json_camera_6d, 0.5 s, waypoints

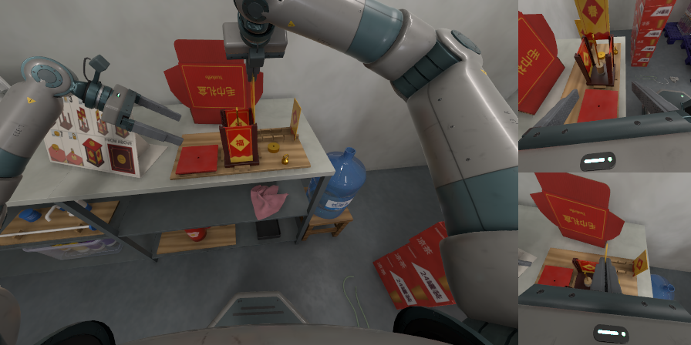R -21 -285 509, -9 -4 100, 99 -9 8, 2. L -256 -140 538, 72 24 65, 33 70 -63, 128. Base. Camera 1350, 0 -67 -74
{"right": {"position": [-0.021, -0.285, 0.509], "rotation": [-0.091, -0.995, -0.045, 0.992, -0.094, 0.083], "gripper": 0.002}, "left": {"position": [-0.256, -0.140, 0.538], "rotation": [0.608, -0.669, -0.428, 0.327, 0.702, -0.632], "gripper": 0.128}, "base": [0.000, 0.000, 0.000]}

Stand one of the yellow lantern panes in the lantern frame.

{"right": {"position": [-0.021, -0.218, 0.584], "rotation": [-0.083, -0.995, -0.048, 0.993, -0.087, 0.082], "gripper": 0.000}, "left": {"position": [-0.255, -0.140, 0.538], "rotation": [0.609, -0.668, -0.427, 0.327, 0.702, -0.632], "gripper": 0.128}, "base": [0.001, 0.000, 0.000]}
